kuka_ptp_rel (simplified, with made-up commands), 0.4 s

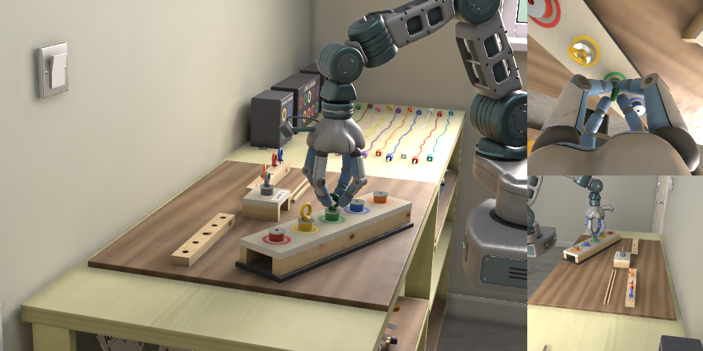R joints 66 -102 18 104 0 58 147, 434 74 116, 0 0 -100, -35 -94 0, 17, tips 0 -19 157, 22 0 156, 0 17 157, -24 0 157. Torso joints 568. Base. Camera 112 1625 614, 27 -92 -28, -96 -29 3

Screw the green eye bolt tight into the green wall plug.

PTP_REL {A1 -3.07, A2 2.81, A3 -1.92, A4 2.57, A5 -0.14, A6 -0.86, A7 -47.43}
GRIP(36.7)
SET_thumb({thumb_x 0.0, thumb_y -0.9, thumb_z 0.9})
SET_index({index_x -0.9, index_y 0.0, index_z 1.1})
SET_middle({middle_x 0.0, middle_y -0.2, middle_z 0.7})
SET_ring({ring_x 2.6, ring_y 0.0, ring_z 0.1})
